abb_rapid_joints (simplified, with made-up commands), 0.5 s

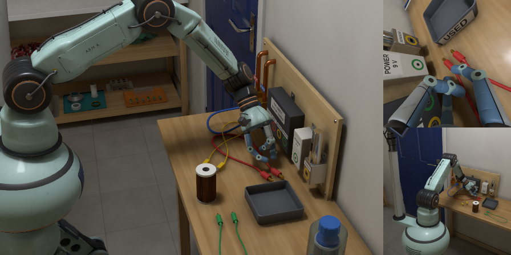R joints 1 52 82 117 -50 121, 591 -187 51, 12 -69 -72, -23 68 -69, 24, tips 0 26 111, 15 9 147, -15 9 146. Torso joints 277. Base. Camera -28 -1247 920, 28 80 -53, 93 -35 -3
MoveAbsJ [1.4,52.0,81.8,116.6,-49.9,120.7], v10, fine, tool0;
g_MoveTo 24.2;
Set_thumb [0.0,25.7,111.0];
Set_index [15.1,8.8,146.5];
Set_middle [-14.7,8.7,146.4];
Set_torso [277.2];
Set_base [0.0,0.0,0.0];

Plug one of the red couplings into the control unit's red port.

MoveAbsJ [1.2,51.6,83.0,116.4,-49.2,121.0], v20, fine, tool0;
g_MoveTo 24.6;
Set_thumb [0.0,25.5,110.3];
Set_index [15.2,9.0,146.5];
Set_middle [-15.4,9.0,146.4];
